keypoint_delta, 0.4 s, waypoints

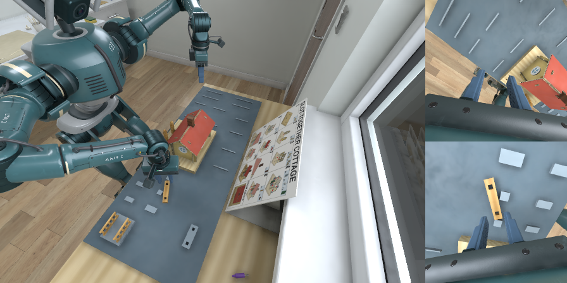R -140 619 338, 0 100 1, -100 0 -6, 30. L -29 448 751, 1 100 -1, 11 -2 -99, 42. Base. Camera 679, 4 76 65, 100 -5 0

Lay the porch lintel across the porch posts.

R499538499500500496500501497 L500500500 B500500500
